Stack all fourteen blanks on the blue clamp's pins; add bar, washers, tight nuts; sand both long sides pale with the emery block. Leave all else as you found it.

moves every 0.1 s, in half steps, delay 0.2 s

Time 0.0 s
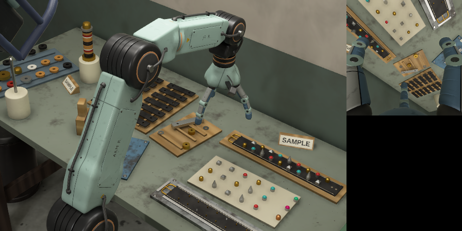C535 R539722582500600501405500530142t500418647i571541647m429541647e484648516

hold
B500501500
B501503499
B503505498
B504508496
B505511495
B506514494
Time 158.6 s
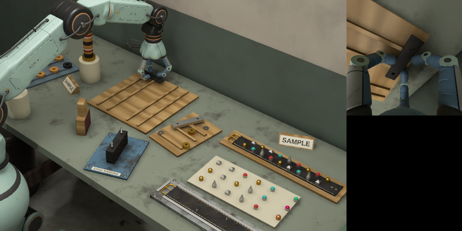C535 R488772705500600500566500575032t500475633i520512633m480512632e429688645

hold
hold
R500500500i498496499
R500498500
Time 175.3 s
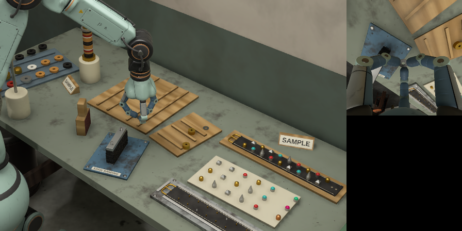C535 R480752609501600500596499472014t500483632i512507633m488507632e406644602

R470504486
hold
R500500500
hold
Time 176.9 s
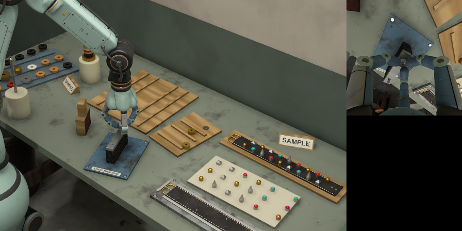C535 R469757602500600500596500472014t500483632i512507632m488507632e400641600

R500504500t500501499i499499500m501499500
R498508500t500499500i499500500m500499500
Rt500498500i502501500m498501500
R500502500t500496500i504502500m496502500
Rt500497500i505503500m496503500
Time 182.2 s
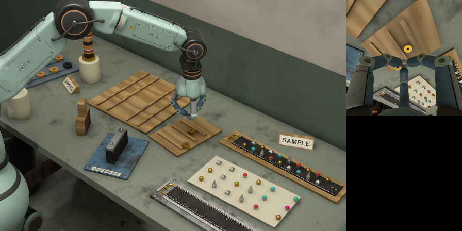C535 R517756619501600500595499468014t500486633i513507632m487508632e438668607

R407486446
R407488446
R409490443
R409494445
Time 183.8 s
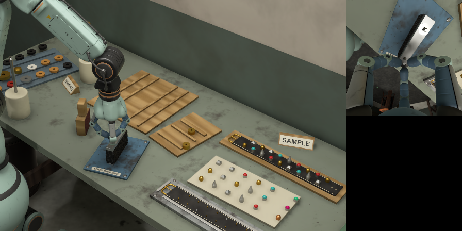C535 R462753585500600500595500468014t500486632i513508632m487508632e394639598

R500510502
R502512502
R500512500
R500508498
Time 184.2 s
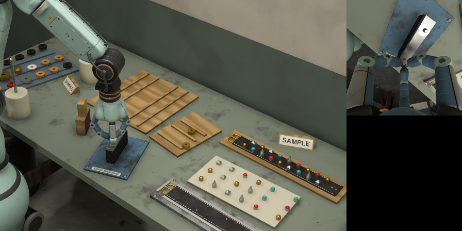C535 R462755585500600500595500468014t500486632i513508632m487508632e395639598

R501504496
R501504496
R500504500
hold
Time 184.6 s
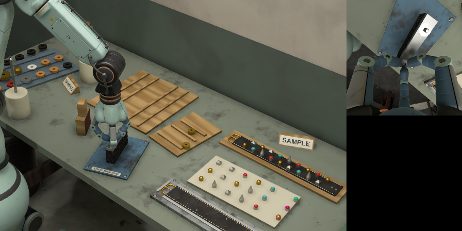C535 R463756585500600500595500468014t500486632i513508632m487508632e396640597

hold
R500504500m502499499
R500508500t500501500i499500500m501500500
Rt500499500i501501500m499501500
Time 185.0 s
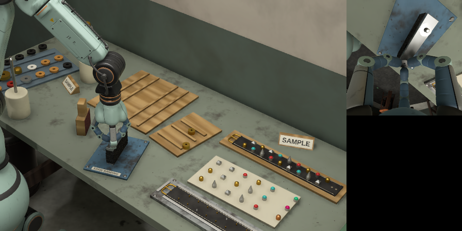C535 R462757585500600500595500468014t500486632i513508632m487508632e397640597

R500502500t500496500i503502500m497502500
Rm496502500
Rt500496500i503501500m497501500
R500496500t500494500i505503500m495502500
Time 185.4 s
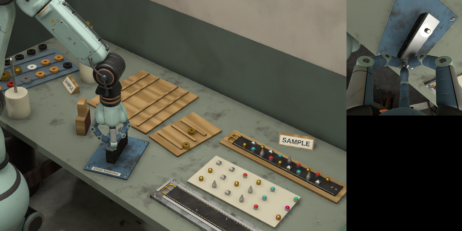C535 R463758585500600500595500468018t500484632i514509632m485509632e397640597

R505474503t500492501i506503501m494503501
R516452507
R548462517500498500500m497502500
R581486526500496500500t500499500i502501500
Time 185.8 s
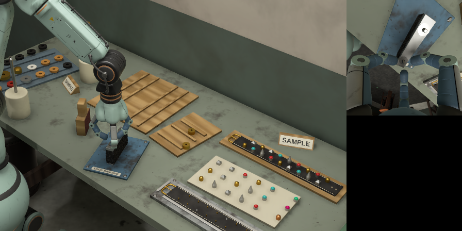C535 R463754585500600500595500468031t500476632i520512632m479512633e396640597

R598504531500494500500
R598510531500494500500
R596514531500494500500
R597520533500494498500
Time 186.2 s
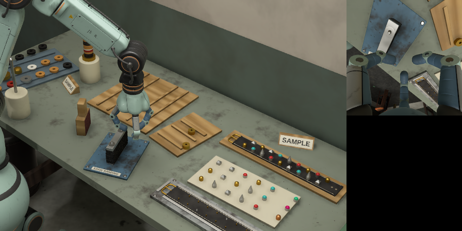C535 R480751591499600500596500471036t500474633i522513633m478513632e405643598

R594526532502494498500
R592530530502494498500
R586540529502494498500
R581550528500494498500
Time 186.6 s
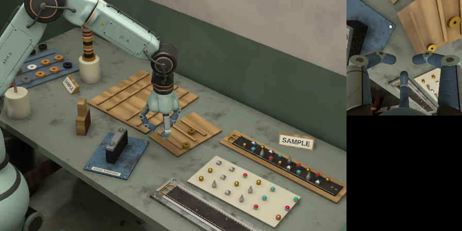C535 R501756598499600500597501476036t500474633i522513633m478513632e423652599

R561552520500496498500
R539546512502496498500
R517526505
R504508501
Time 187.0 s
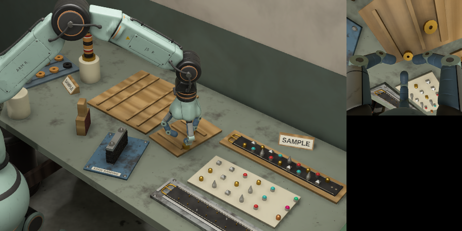C535 R516766603499600499598501479036t500474633i522513633m478513632e438665601

hold
hold
R502508498
R501516496
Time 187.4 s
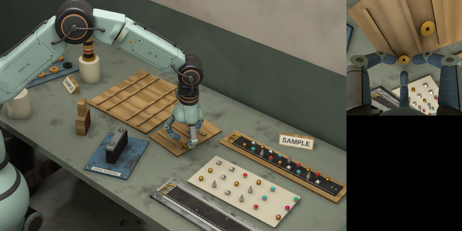C535 R518768604500600500598500480036t500474633i522513633m478513632e440668601

R499518496
R500516498t500507500i495497500m505497500
R500512500t500504500i496498500m504498500
R500508500t500503498i496498498m504498498
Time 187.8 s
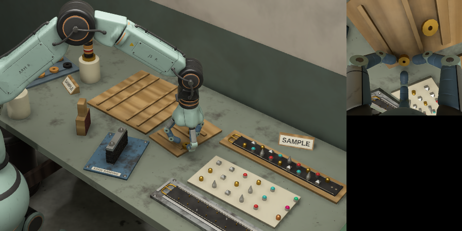C535 R518771603500600500598500480036t500474633i522513633m478513632e441669601

Rt500503500i496498500m504498500
Ri496498500m504498500
Ri497498501m503498501
Rt500503500i496498500m504498500
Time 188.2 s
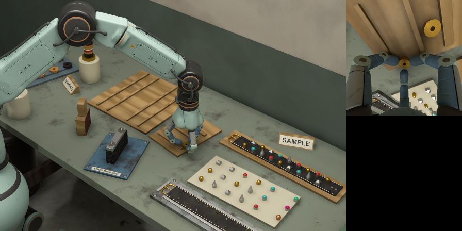C535 R518772603500600500598500480024t500480632i517510632m483510632e441670601

Rt500504500i497498500m504498500
Rt500500499i499499499m501500499
R500500500t500501498i497498497m503498497
R500494500
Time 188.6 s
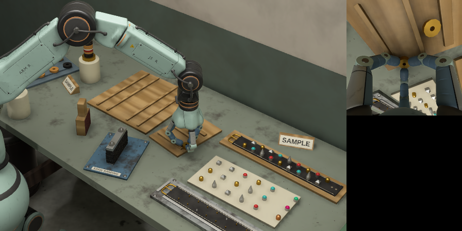C535 R518772603500600500598500480019t500482633i515509633m486509633e441669601

R500482500t500502499i496498498m503498498
R498458500500498500500m503498499
R492436500500496500500
R471430500500484500500
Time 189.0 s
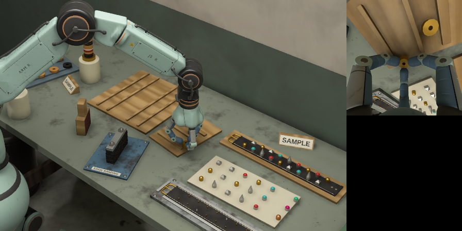C535 R518769603500600500598500480018t500482632i514508632m486508632e441669601

R451436500500472500500t500503499
R439454500500468502500
R434470499500466502500
R434480499500464500500
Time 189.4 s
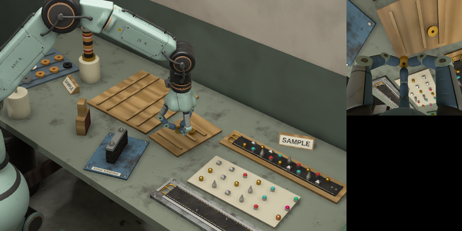C535 R510755603501600500600499495018t500482632i514508632m485508633e432660600

R434484499498464500500
R433488500498464502500
R433490500500464502500
R434494499500464502500
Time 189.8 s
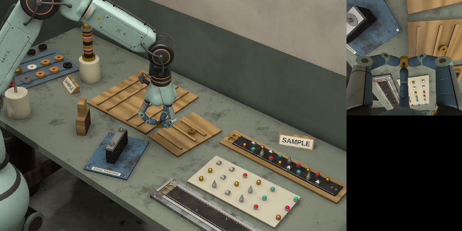C535 R494751603501600500597500525018t500482633i514508632m485508633e417649601

R433496500500464502500
R433498500500464502500
R433498500500464502500
R436500499500466500500m504499497
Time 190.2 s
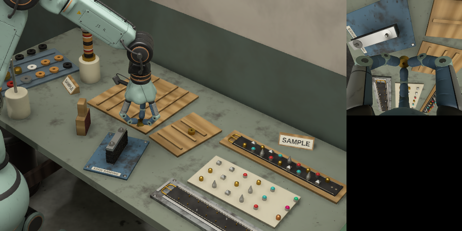C535 R481750603500600500588500547018t500482633i514508632m485508633e408644601

R447502499500472500500
R467500501500484502500
hold
hold
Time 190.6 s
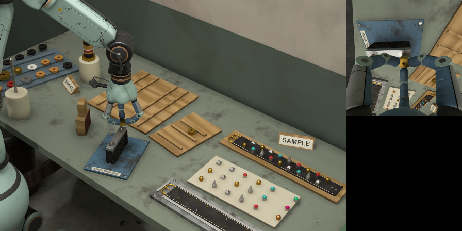C535 R468750602501600500575499566018t500482633i514508632m486508632e397640600

hold
R502508498
R502516498
R502516498
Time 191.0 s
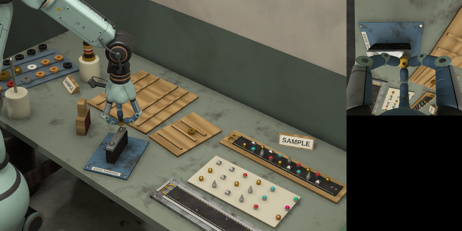C535 R468750602500600500574500567018t500482633i514508632m486508632e396640600

R500510500
R500506500
R500508500
R500508500
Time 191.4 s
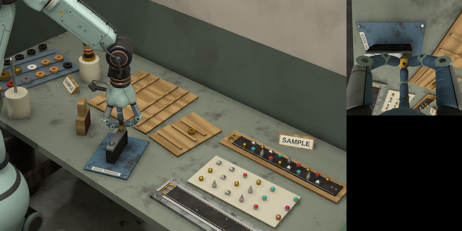C535 R468753602500600500575500567018t500482633i514508632m486508632e398641600

hold
R500502500
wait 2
R500502500500544500500
R500502500498590500500
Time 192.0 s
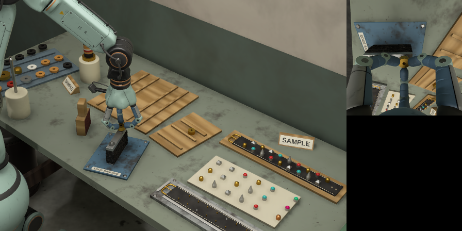C535 R468755602500600500575500567018t500482632i514508632m486508632e399641600

R500502500498606500500
R500502502500606500500
R500502502500610498500
R500502500498610500500
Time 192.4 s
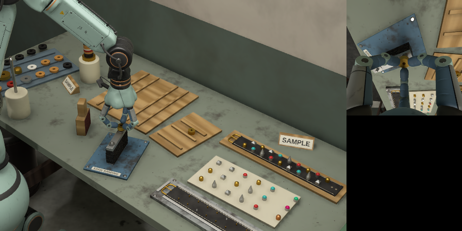C535 R468755602500600500598500521018t500482633i514508632m486508632e399641600

R500502500498606500500
R500502500500610500500i497498498m503497498
R500502502500608498500
R500502500498606500500
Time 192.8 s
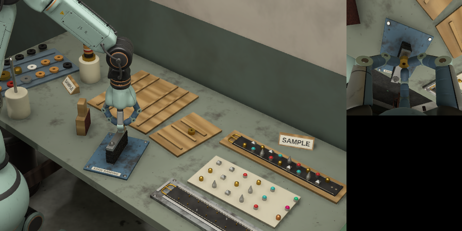C535 R468755602500600500583500444018t500482632i514508632m486509632e399641600

R500502500500606500500
R500502502500606500500
R500502502498606500500i496499499m503496499
R500502502498608500500
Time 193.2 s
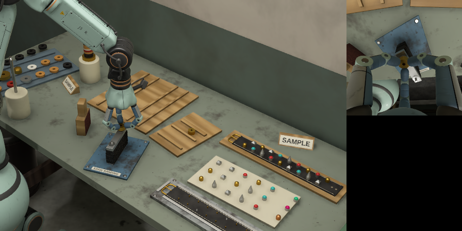C535 R468755602500600500516500401018t500483632i514507632m486509632e399641600

R500502502500608500500
R500502502500608498500t500501499i497499499m502497499
R500502502498606500500i499500499m501499499
R500502502498590500500t500499500i501500500m499501500
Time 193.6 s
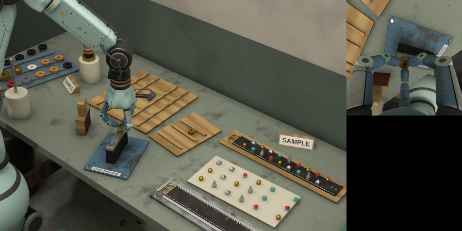C535 R468755602500600501440500420018t500483632i514508633m486509632e399641600

R500502502500518500500t500496500i502502500m497502500
R500502502500436500500t500494501i504503500m495503500
R500502500500396500500t500492500i508505500m492504500
R500500500502388500500t500494500m494502500
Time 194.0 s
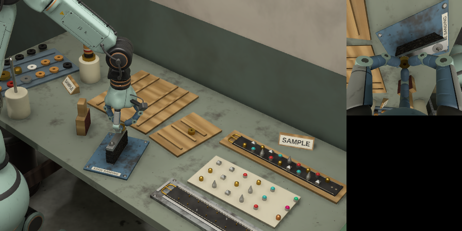C535 R468755602500600500408500460020t500482632i516508632m485510632e399641600

R500498500502390500500t500496500i504503500
R500500500502390500500
R500502500500388500500m499500500
R500502498500390500500
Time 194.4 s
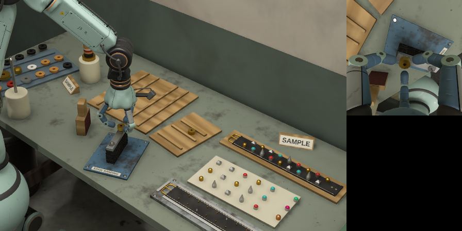C535 R468755602500600500464500407036t500474632i523513632m478513632e399641600

R500502500502388500500
R500504500502388500500
R500504500500388500500
R500504500500388500500
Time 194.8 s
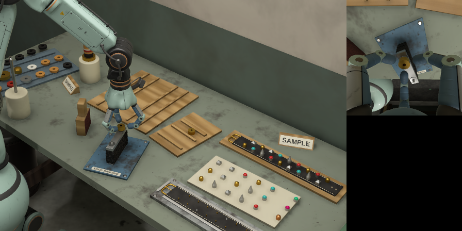C535 R468755602500600500546500411037t500473632i523514633m477513632e399641600

R500502500500388502500
R500502500500388502500
R500502500502388500500
R500504500502390500500
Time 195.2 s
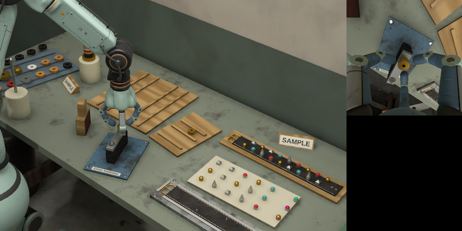C535 R468756602500600500597500474037t500473632i523514633m477513632e399641600

R500504500500388500500
R500502500500386500500t500504500i496497500m504498500
R500500500500390500500t500503499i497498499m503498499
R500500500500388500500t500504500i497498500m503498500
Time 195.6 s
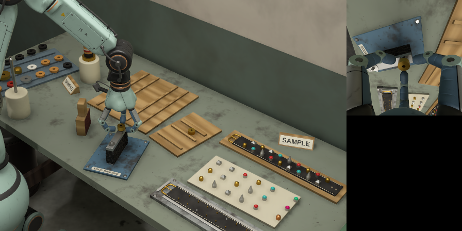C535 R468757602500600500583500555037t500473632i523514633m477513632e400641600

R500500500502390500500t500501500i498499499m502499499
R500500500502388502500t500503501i497498501m503498501
R500500500500390500500t500509500i496498500m504498500
R500502500500396500500t500504500
